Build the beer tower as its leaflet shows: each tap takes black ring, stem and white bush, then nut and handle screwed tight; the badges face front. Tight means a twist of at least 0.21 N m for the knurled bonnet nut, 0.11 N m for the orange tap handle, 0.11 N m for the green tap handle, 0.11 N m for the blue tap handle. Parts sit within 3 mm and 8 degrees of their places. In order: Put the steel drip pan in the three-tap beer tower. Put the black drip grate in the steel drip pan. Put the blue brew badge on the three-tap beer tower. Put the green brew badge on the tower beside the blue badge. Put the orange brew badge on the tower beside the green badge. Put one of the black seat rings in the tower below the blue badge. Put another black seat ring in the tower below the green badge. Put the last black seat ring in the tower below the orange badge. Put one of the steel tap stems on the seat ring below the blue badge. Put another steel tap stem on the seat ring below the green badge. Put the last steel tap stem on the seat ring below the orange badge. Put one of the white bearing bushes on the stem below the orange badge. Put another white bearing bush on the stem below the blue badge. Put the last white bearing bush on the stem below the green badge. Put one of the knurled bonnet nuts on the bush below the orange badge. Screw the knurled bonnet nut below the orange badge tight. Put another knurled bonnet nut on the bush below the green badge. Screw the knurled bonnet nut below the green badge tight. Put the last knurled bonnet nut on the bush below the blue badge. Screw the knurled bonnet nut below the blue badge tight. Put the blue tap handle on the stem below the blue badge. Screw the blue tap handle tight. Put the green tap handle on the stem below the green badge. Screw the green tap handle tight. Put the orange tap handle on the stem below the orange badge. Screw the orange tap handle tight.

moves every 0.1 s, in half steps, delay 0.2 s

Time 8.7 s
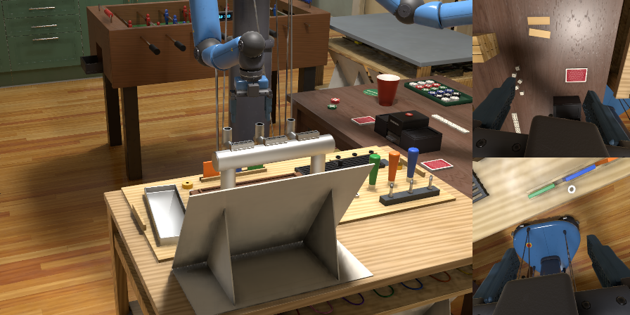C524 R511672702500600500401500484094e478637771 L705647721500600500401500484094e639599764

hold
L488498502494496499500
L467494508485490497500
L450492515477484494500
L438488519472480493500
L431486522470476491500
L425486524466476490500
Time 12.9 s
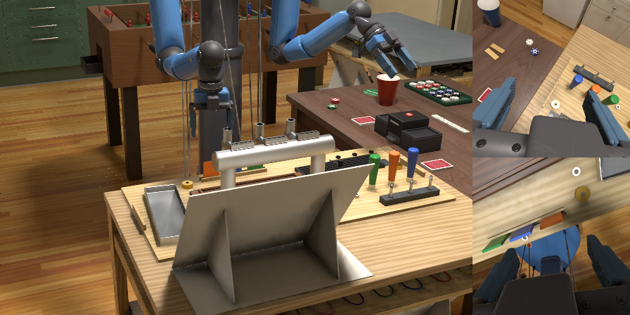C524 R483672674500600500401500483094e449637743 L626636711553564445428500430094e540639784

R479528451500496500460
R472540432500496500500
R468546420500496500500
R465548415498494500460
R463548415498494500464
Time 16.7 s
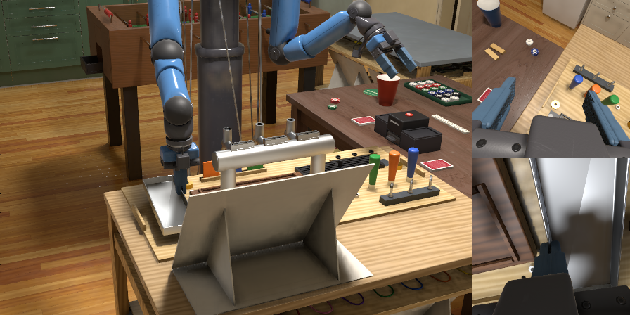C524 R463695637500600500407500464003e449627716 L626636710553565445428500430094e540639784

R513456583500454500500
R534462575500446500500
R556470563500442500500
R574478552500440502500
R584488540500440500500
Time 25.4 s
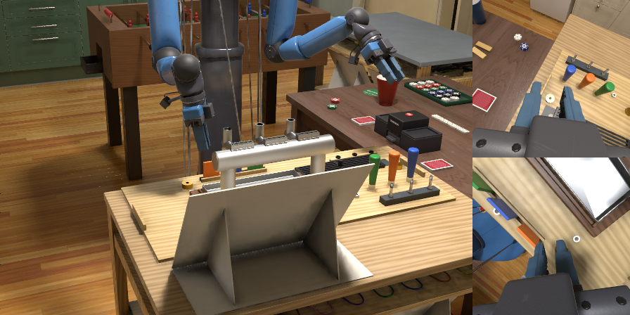C524 R478677661520598496483500401016e446636739 L621642708547565441421500438028e536638786

R456480506498528488500
R467484506499520492500
R488494502
hold
hold
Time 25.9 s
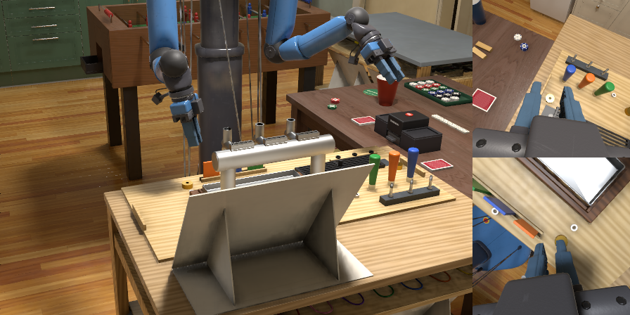C524 R472674662524597492469500405016e444637742 L621641708547565441421501438028e536638786

hold
hold
R476488504497514494500 L485518484502516502500
R452476506494530489500 L471542464503534504500
R432468508494542487500 L457562453505548503500
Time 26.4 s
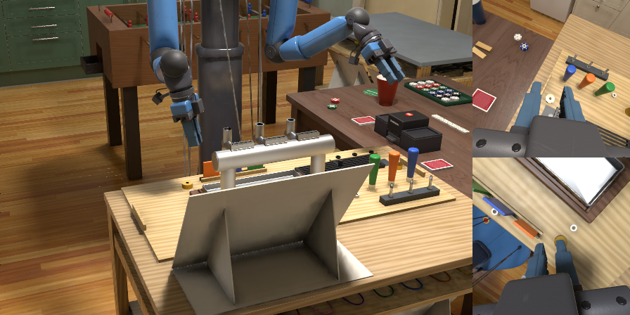C524 R470673662525596491466500406016e443638743 L620643707544566439419501442028e537638786

R420462508491550485500 L445576453507558503500
R412460508489554484500 L436582463507560503500
R410460508487554484500 L429584476504558501500
R410458508485554486500 L426586483504552501500
R408458508484554489500 L427584487506546501500
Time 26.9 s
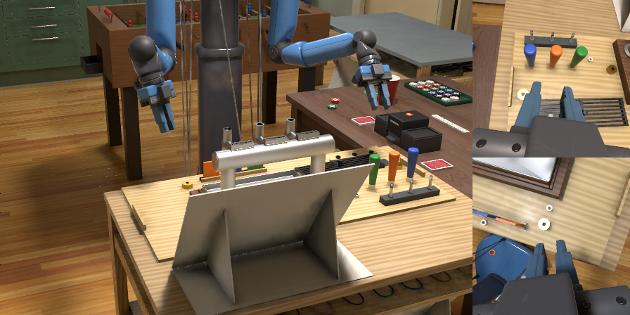C524 R448663664529590469427500432016e440639756 L604664696508570429401500490028e538639785

R408458506484554491500 L428582486506542501500
R406458507482556493500 L430582486504538499500
R406458507481556495500 L438574485504534499500
R404458509481554497500 L449562489504528499500
R402458509482554499500 L464544492502518500500
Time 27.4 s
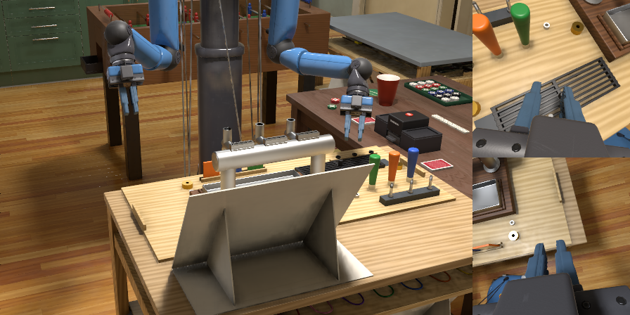C524 R423651666514581442403501477016e443639766 L585687692481574435404500528028e539639786

R402456509480556502500 L477528496502512500500
R400456512480556504500 L487512498
R403458513481554505500
R417464511485544507500 L500500500
R439474509489532506500
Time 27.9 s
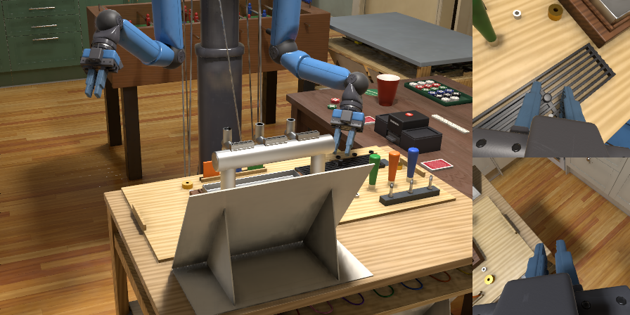C524 R396639670479568430404501529016e446639769 L579694691475574438408500538028e541639785

R468486504494518503500
R490496500498508502500
hold
hold
L502510498
